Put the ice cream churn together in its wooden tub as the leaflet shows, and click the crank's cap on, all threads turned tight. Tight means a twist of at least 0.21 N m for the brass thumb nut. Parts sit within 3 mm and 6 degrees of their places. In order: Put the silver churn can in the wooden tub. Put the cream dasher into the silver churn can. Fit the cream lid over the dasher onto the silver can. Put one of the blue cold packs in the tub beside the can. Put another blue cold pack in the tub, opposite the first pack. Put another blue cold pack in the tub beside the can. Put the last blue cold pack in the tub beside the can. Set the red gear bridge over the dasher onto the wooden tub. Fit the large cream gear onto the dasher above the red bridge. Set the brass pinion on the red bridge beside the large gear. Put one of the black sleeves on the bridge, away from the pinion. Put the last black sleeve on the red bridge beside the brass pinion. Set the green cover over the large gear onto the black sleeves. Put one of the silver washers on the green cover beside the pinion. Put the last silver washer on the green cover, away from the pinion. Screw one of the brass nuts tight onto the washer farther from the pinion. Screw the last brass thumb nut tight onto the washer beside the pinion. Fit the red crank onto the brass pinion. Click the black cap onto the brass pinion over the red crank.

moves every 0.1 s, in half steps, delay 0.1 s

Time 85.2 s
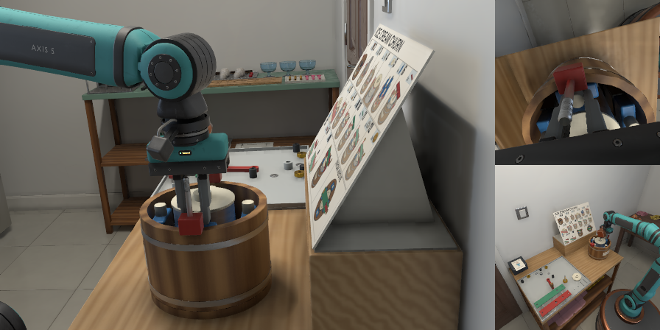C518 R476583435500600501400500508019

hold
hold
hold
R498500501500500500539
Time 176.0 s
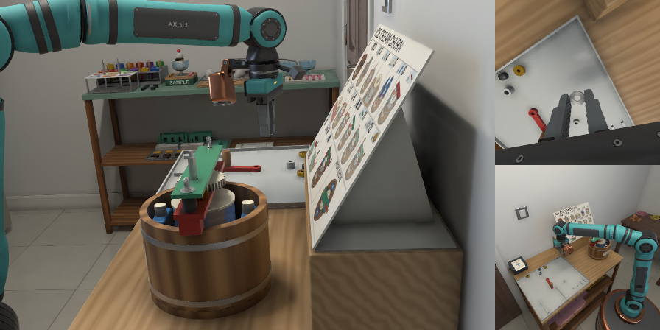C518 R505578541500600501464501407021

R440436355
R441438356
R440438355
R440438355
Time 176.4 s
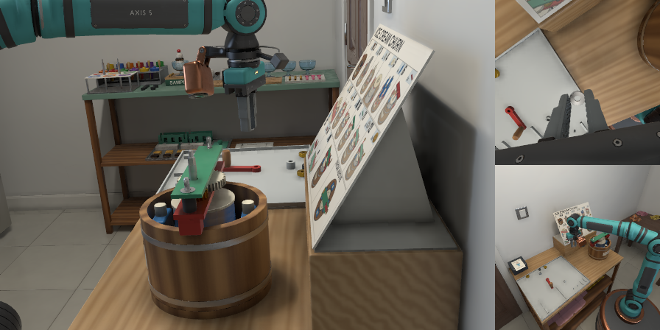C518 R495568517500600501464501407021

R440438355
R440438355
R442446362497500499500
R454482391
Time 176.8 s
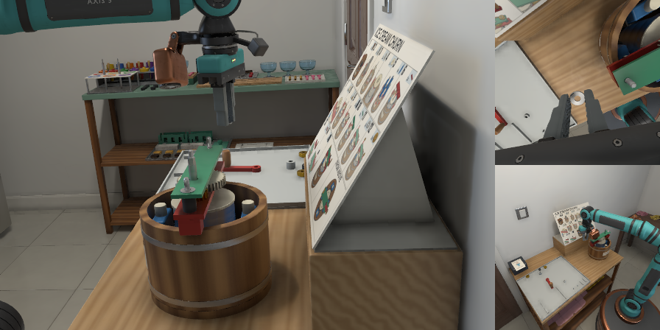C518 R485559493500600501464501407021

R469516426
R485532462
hold
R498506497
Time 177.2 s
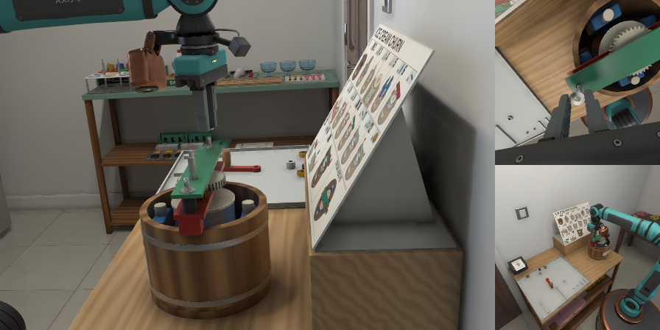C518 R479558478500600500464501407021

R497498499
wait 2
R498500501
R499504503501500502500
R499510503
